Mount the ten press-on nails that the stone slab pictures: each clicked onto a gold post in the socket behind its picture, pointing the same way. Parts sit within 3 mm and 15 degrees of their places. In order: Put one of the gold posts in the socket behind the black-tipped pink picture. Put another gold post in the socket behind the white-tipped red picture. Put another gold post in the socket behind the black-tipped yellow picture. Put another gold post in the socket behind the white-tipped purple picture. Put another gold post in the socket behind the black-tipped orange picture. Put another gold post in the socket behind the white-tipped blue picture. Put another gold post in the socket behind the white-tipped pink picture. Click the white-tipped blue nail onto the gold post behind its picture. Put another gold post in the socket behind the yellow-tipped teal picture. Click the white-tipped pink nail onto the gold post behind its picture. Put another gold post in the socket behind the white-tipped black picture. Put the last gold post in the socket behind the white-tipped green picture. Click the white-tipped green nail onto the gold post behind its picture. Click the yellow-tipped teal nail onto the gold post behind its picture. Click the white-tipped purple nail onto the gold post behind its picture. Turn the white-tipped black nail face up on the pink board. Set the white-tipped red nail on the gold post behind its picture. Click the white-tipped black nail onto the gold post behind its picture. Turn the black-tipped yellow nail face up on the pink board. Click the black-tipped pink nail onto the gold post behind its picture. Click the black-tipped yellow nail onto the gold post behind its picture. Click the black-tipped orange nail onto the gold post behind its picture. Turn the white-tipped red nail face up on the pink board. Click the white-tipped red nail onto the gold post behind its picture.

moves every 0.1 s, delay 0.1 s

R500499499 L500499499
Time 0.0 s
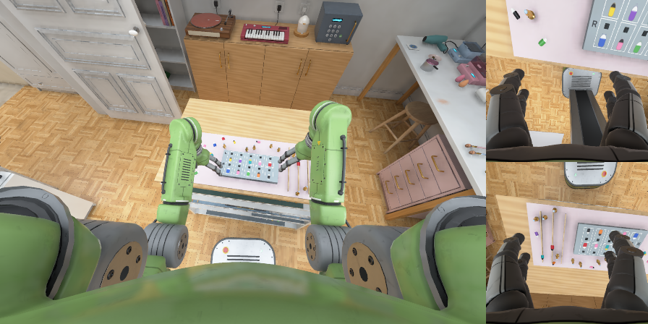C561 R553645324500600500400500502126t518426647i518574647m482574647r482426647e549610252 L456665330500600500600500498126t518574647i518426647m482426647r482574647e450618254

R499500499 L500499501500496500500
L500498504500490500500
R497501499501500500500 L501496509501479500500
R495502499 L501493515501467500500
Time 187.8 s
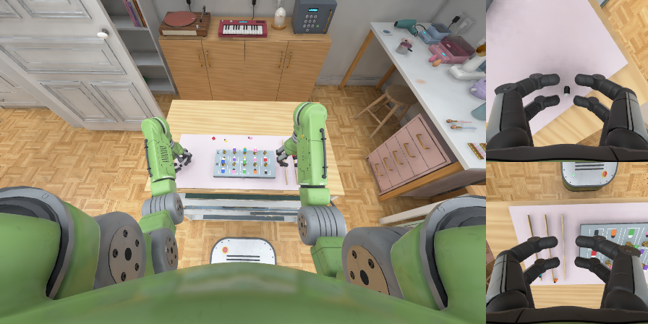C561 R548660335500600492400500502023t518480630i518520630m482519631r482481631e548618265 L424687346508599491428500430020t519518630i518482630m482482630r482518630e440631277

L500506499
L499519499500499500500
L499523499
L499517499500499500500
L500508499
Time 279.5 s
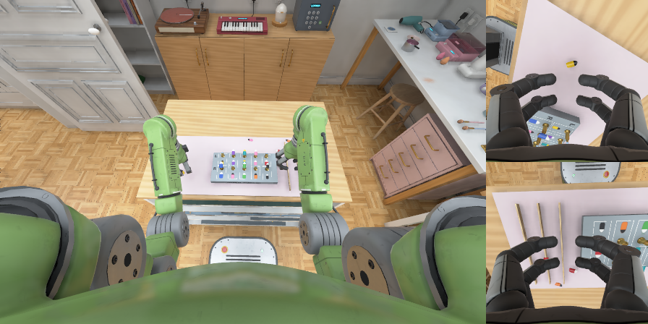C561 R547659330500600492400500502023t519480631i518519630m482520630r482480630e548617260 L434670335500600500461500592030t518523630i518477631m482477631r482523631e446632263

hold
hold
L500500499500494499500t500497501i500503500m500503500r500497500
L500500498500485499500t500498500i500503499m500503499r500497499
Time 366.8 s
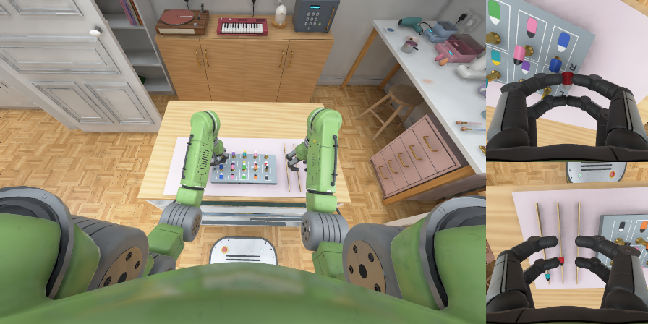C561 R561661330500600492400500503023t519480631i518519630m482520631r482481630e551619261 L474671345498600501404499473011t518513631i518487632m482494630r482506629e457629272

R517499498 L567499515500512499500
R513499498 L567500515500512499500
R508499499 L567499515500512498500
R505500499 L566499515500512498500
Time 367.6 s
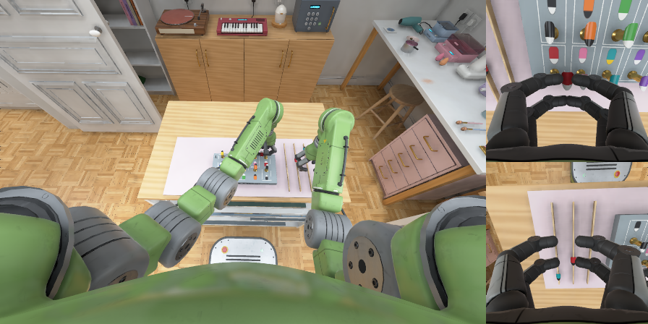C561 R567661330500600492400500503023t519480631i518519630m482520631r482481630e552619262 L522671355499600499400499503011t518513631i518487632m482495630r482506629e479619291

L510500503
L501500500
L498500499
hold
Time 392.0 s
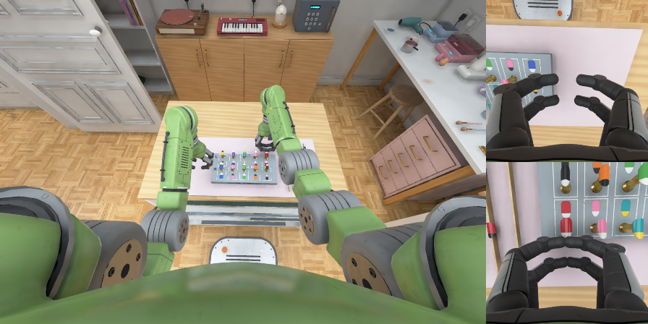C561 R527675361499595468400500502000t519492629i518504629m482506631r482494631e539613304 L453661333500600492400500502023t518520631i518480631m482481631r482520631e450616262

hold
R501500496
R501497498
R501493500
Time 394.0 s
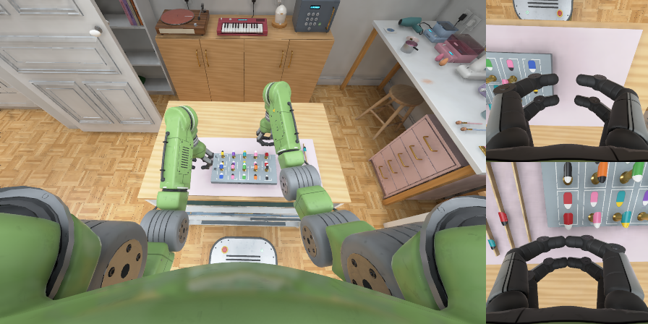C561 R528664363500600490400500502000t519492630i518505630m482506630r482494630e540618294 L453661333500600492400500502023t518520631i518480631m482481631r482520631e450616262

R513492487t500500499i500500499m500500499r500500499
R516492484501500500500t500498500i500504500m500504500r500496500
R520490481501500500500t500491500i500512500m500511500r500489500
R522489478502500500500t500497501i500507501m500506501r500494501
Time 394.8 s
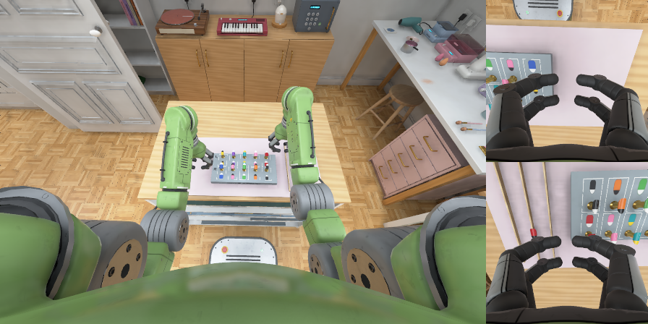C561 R542657350499600495400500503015t519484631i518516631m482516631r482484631e546619280 L453661333500600492400500502023t518520631i518480631m482481631r482520631e450616262

R515493486t500494500i500506500m500506500r500494500
R511494489t500499500i500502500m500502500r500498500
R507496492500500500500t500493500i500507500m500507500r500493500
R504498495t500491501i500509500m500509500r500491500
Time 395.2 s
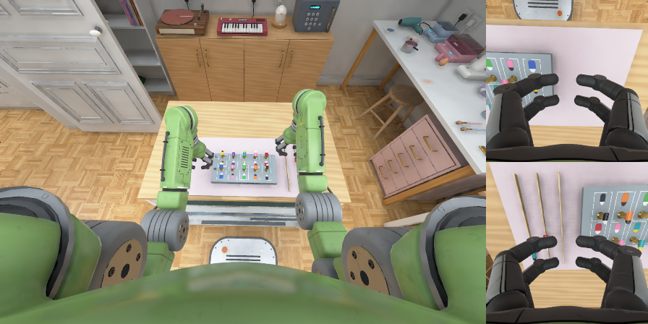C561 R548654344500600496400500503027t519479631i518521631m482522631r482478631e548617273 L453661333500600492400500502023t518520631i518480631m482481631r482520631e450616263

R502499497
Rt500496500
Rt500499499
hold
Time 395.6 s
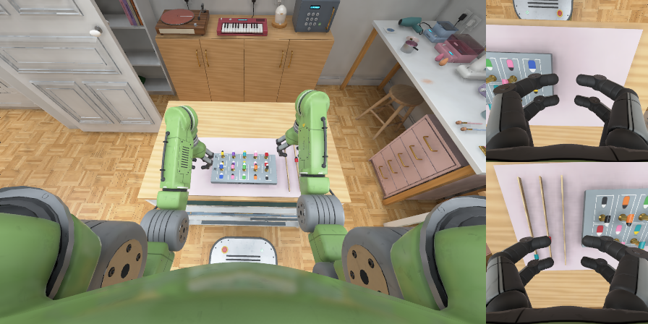C561 R549654343500600496400500502044t519470631i518530631m482530631r482470631e548617273 L453661333500600492400500502023t518520631i518480631m482481631r482520631e450616262

hold
hold
R503507512e501501511
R507517525e502502523
R510526539
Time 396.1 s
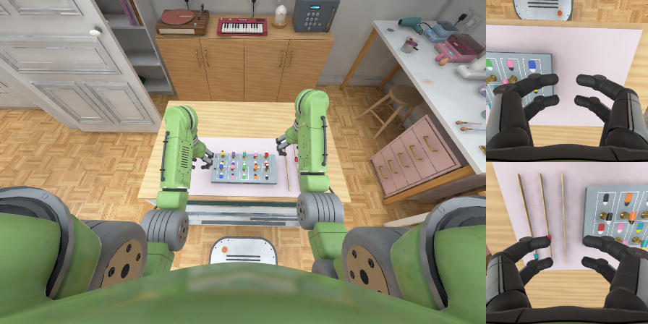C561 R551656348500600496400500502044t519470630i518530631m482530631r482470631e549616277 L453660333500600492400500502023t518520631i518480631m482481631r482520631e450615263

R511530546
R510528545
R508522534e504495527
R504511518e502495514
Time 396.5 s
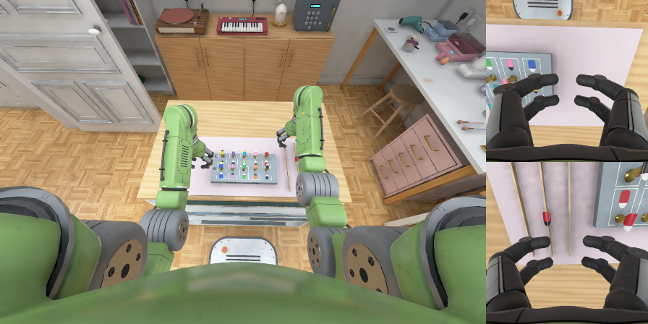C561 R554667364500600494400500502044t519470630i518530631m482530631r482470631e551616291 L453660332500600492400500502023t518520631i518480631m482481631r482520631e450615262

R501503505
hold
R500498499
hold
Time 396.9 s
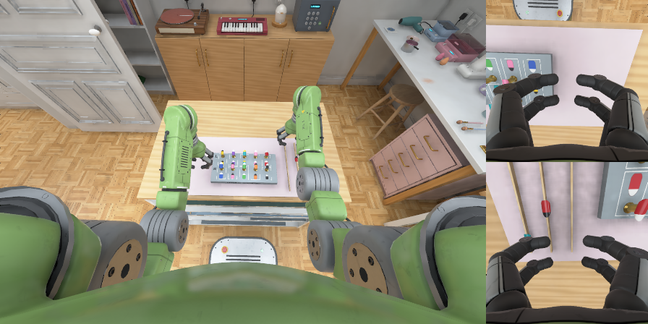C561 R555668367500600496400500503044t519470630i518530631m482530631r482470631e551616293 L453660333500600492400500502023t518520631i518480631m482481631r482520631e450615262

hold
hold
hold
R500500499
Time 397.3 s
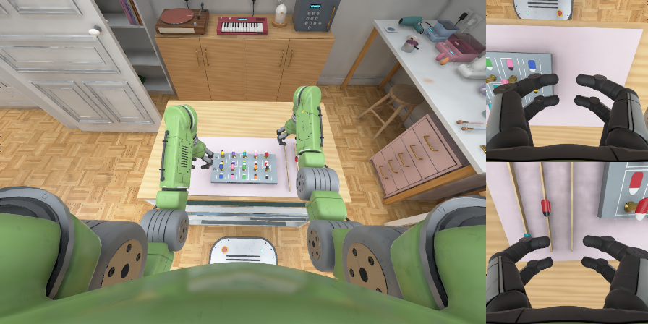C561 R555668367500600496400500503044t519470630i518530631m482530631r482470631e551616292 L453660333500600492400500502023t518520631i518480631m482481631r482520631e450615262

hold
hold
hold
R497499498501500500500t500502500i500499500m500499500r500501500
R493498496503500500500t500504499i500496498m500495498r500505498
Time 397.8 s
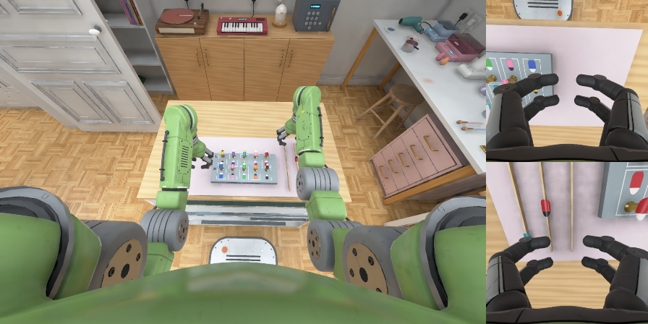C561 R554669367500600496400500503043t519471630i518530631m482530631r482470631e551616292 L453660333500600492400500502023t518520631i518480631m482481631r482520631e450615262

R486498492505500500500t500503500i500498500m500497500r500502500
R479498488507499500500t500507500i500493500m500493500r500507500
R471498485510499500500t500508501i500491501m500496501r500504501
R466498482512500500500t500509500i500494500m500493500r500507500
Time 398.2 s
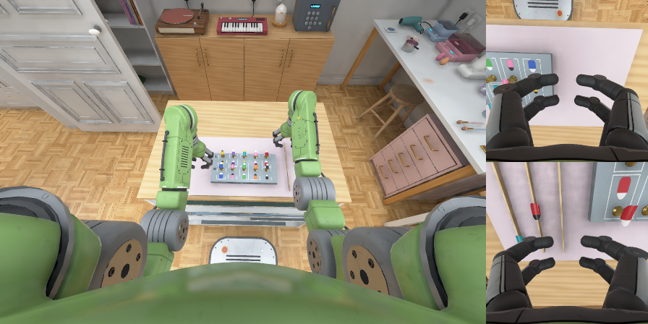C561 R546668363500600506400500502030t519478631i518523630m482524631r482476631e547622283 L453660333500600492400500502023t518520631i518480631m482481631r482520631e450615262

R463497480513500500500t500507500i500495500r500510500
R463497481512500500500t500506500i500493500m500493500r500507500
R468498484511500500500t500506500i500490500m500490500r500507500
R475499487509500500500t500499500i500495500m500495500r500505500
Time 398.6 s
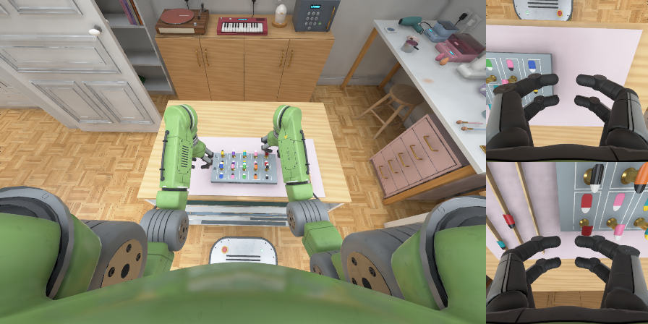C561 R532667357501597524400500502013t519486631i518515631m482517631r482484631e544629269 L453660333500600492400500502023t518520631i518480631m482481631r482520631e450615263

R484500491506500500500t500501500i500495500m500495500r500505500
R490499494503500501500t500501500i500495500m500495500r500505500
R495499497t500503500m500495500r500505500
R498499499501500500500t500504500i500495500m500495500r500505500
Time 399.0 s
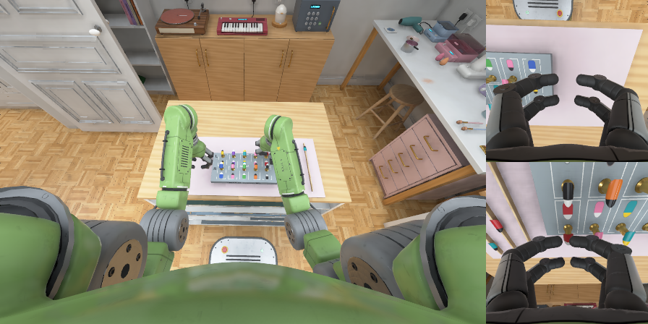C561 R527667354500596529400500502006t519488631i518509631m482510631r482490631e543632265 L453660333500600492400500502023t518520631i518480631m482481631r482520631e450615263

Rt500504500i500495500m500495500r500505500
R501500499500500500500t500504500m500495500r500505500
Rt500504500i500497500
Rt500505500
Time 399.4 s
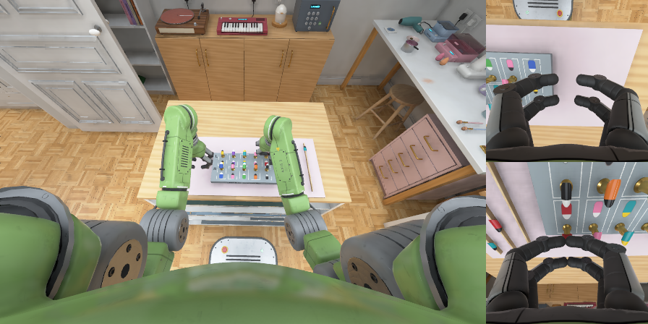C561 R527667354501596530400500502000t519492631i518506631m482507632r482494632e543632265 L453660333500600492400500502023t518520631i518480631m482481631r482520631e450615263

R500499499t500502498i500496498m500496497r500504497
Rt500502498i500495497m500494497r500506497
R500500499
R499503499
R498507499
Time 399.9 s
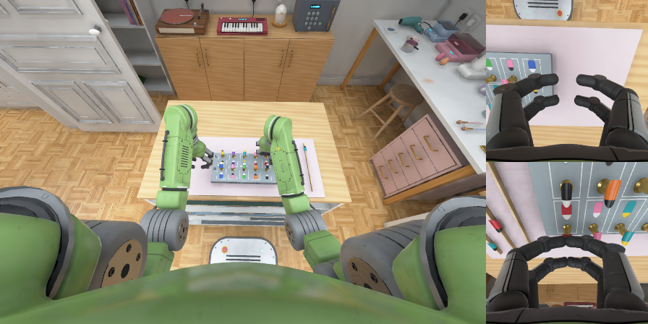C561 R527667354501596530400500502000t519493631i518505631m482506631r482494631e543632265 L453660333500600492400500502023t518520631i518480631m482481631r482520631e450615263

R499508499m500495497r500505497
R500507499r500504497
R500504499
R500503499m500496497
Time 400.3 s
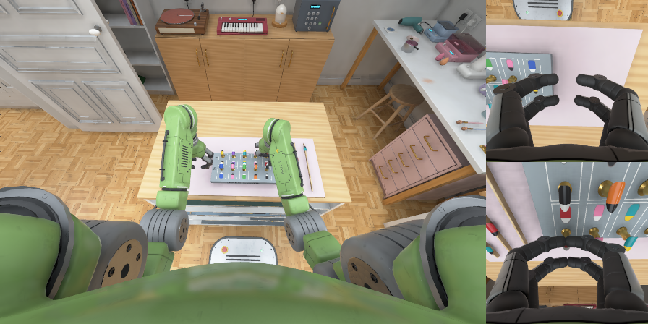C561 R526670354501596530400500502000t519493631i518505631m482506631r482494631e543633264 L453660333500600492400500502023t518520631i518480631m482481631r482520631e450615263

Rt500503498i500495497m500494496r500506496
Rt500505498i500492496m500491495r500509495
Rt500505497i500491495m500490494r500510494
Rt500506497
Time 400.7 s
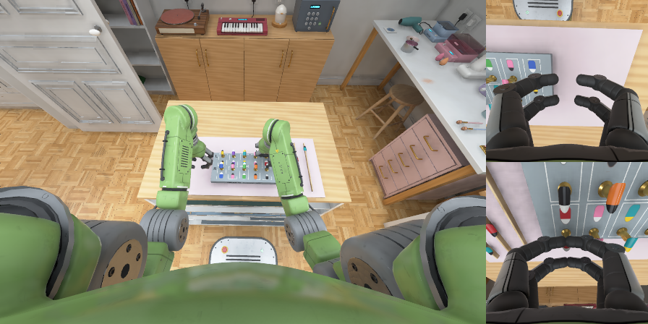C561 R526670355501596530400500502000t519493630i518504630m482506631r482494631e543633264 L453660333500600492400500502023t518520631i518480631m482481631r482520631e450615263

hold
R500503500
hold
R501504500
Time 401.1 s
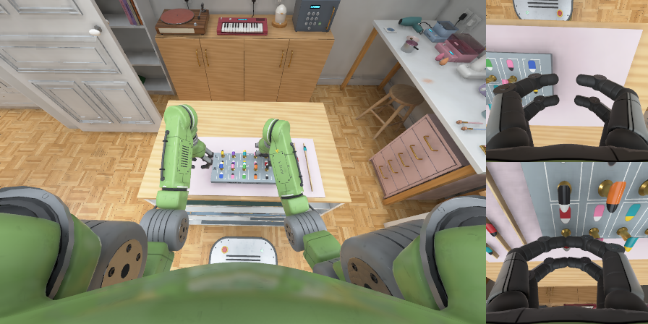C561 R526671355501596530400500502000t519493630i518504630m482506631r482494631e543633264 L453660333500600492400500502023t518520631i518480631m482481631r482520631e450615263

hold
hold
hold
R500504500
R500505500
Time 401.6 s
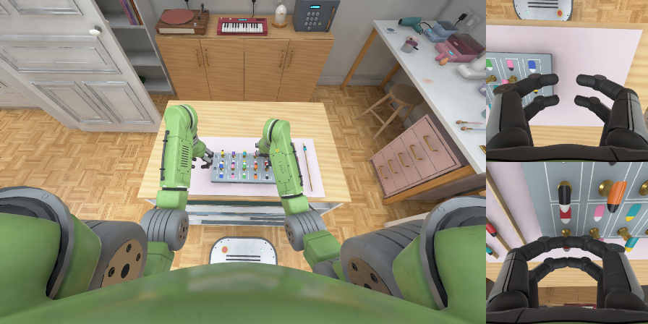C561 R526671355501596530400500502000t519493630i518504630m482506631r482494631e543633265 L453660333500600492400500502023t518520631i518480631m482481631r482520631e450615263

hold
R501505500
R501505500
hold
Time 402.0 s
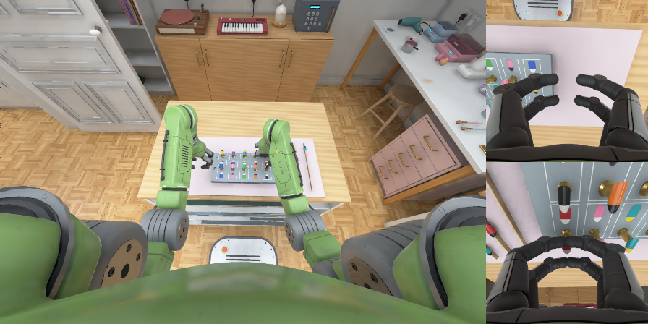C561 R526671355501596530400500502000t519493629i518505630m482506631r482494631e543633265 L453660333500600492400500502023t518520631i518480631m482481631r482520631e450615263

Rt500505498
hold
R501503500
R501500499
R500497499
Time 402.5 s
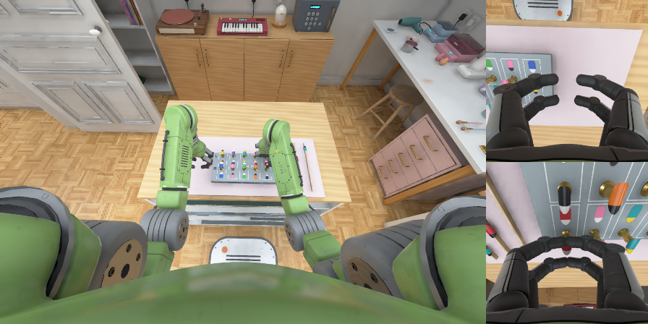C561 R526671355501596529400500502000t519493630i518505630m482506631r482494631e543633265 L453660333500600492400500502023t518520631i518480631m482481631r482520631e450615263

R500492499
R500487498500500500500
R500484498498500500500
R501484500495500500500 L500499498
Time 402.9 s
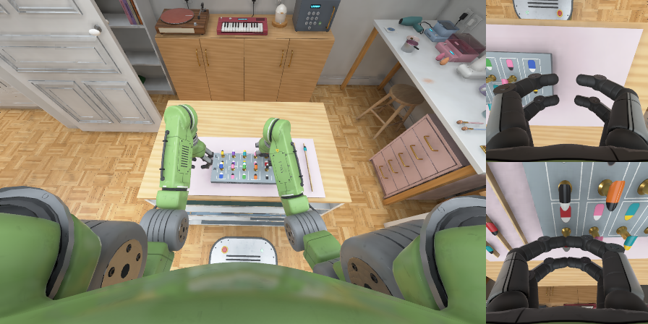C561 R526668354501596529400500502000t519493630i518504630m482506631r482494631e543631265 L453660333500600492400500502023t518520631i518480631m482481631r482520631e450615262

R503490501
R505496502497500500500
R508501503497500500500
R512500505497500500500m500490495r500510495
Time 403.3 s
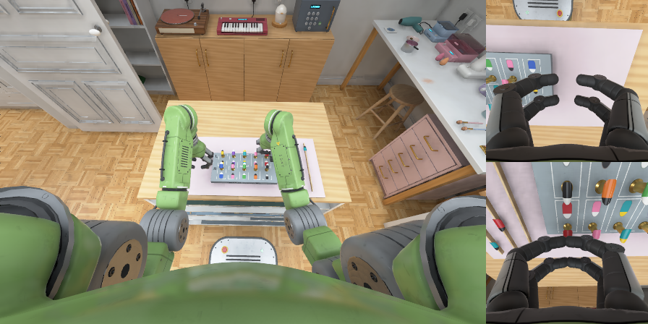C561 R528665355501597524400500502000t519493630i518504630m482506631r482494631e543629269 L453660333500600492400500502023t518520631i518480631m482481631r482520631e450615263

R516501507495500500500t500502498i500496497m500494496r500506496
R520502508494500500500t500499499i500501499m500500498r500500498
R525502511493500500500t500491500i500511500m500510499r500490499
R528503513492500500500t500497500i500506500m500505500r500495500
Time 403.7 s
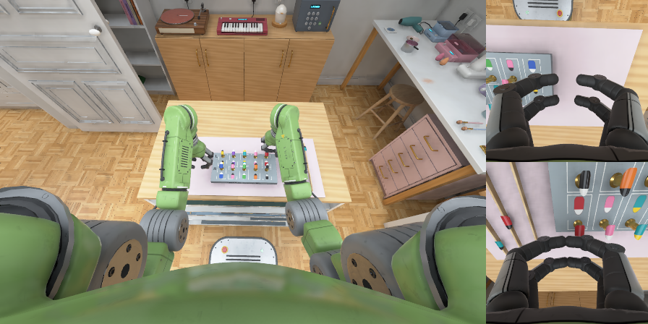C561 R535666358500599516400500502000t519492630i518505630m482507630r482494630e544626276 L453660333500600492400500502023t518520631i518480631m482481631r482520631e450615263

R530503514491500500500t500493501i500509501m500508501r500491501
R530503513492500500500t500498501i500504501m500504501r500496501
R527503511493500500500t500492500i500509500m500508500r500492500
R523502509494500500500t500498500i500502500m500502500r500498500
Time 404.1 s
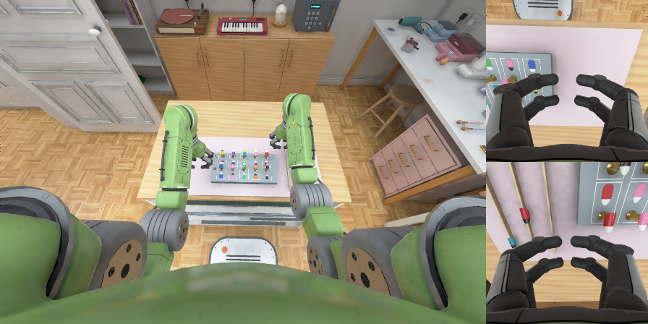C561 R547668363500600504400500502013t519485631i518514631m482515631r482485631e548621286 L453660333500600492400500502023t518520631i518480631m482481631r482520631e450615262

R518501507495500500500t500494500i500506500m500506500r500494500
R514501506496500500500t500499500i500501500m500502500r500499500
R509500504497500499500t500494500i500507500m500507500r500493500
R506500502t500490501i500511500m500511500r500489500
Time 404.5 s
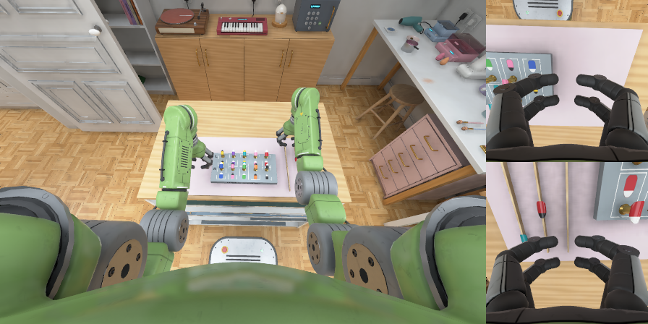C561 R554668367499600497400500502023t519480631i518519631m482520631r482481631e551617292 L453660333500600492400500502023t518520631i518480631m482481631r482520631e450615262

Rr500490500
Rt500494500
hold
hold
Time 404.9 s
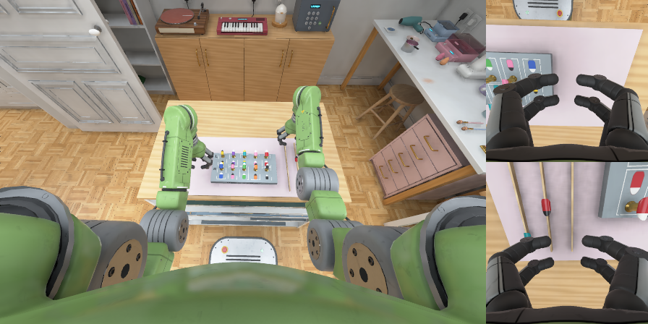C561 R555669367500600496400500502043t519471632i518529631m482529631r482471631e551616293 L453660333500600492400500502023t518520631i518480631m482481631r482520631e450615262

hold
hold
hold
hold
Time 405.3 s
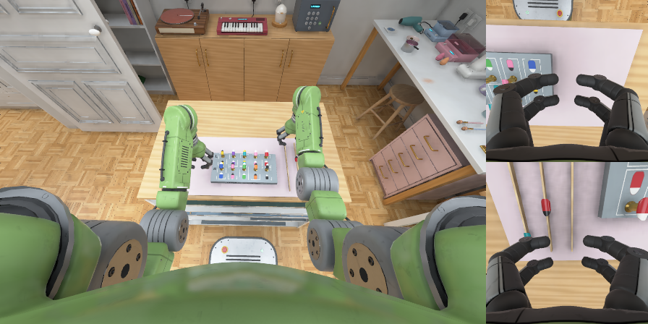C561 R555669367500600496400500502044t519470631i518530631m482530631r482470631e551617293 L453660333500600492400500502023t518520631i518480631m482481631r482520631e450615262

hold
hold
hold
hold
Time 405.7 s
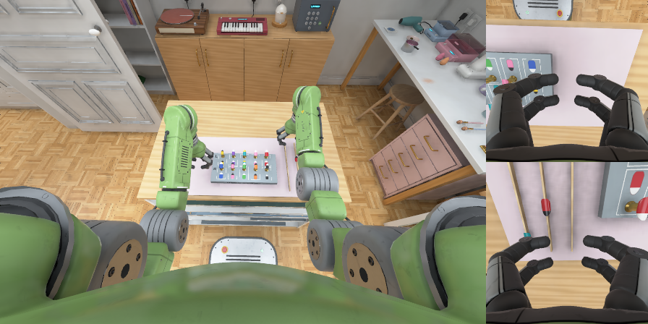C561 R555669367500600496400500502044t519470631i518530631m482530631r482470631e551617293 L453660333500600492400500502023t518520631i518480631m482481631r482520631e450615262

done
